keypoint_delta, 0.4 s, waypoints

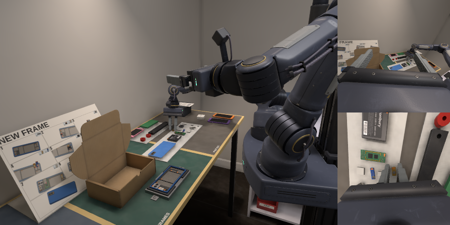R 2 522 1256, -7 96 -27, -97 0 25, 20. L 52 101 611, -49 7 87, 87 -10 49, 110. Camera 549, -1 32 95, 100 4 0

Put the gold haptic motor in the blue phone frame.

R500504500490500502511500497 L500500500500500500500500500
